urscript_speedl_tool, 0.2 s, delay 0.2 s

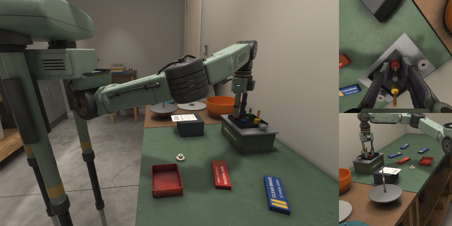R 284 253 683, 0 100 0, 62 0 78, 31. Base. Camera 382, -1 35 94, 100 2 0

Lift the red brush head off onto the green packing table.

speedl(in_tool([-0.001, 0.000, 0.003, 0.00, 0.00, 0.00]), a=5)
rq_move(255)
set_base([0.000, 0.000, 0.00])
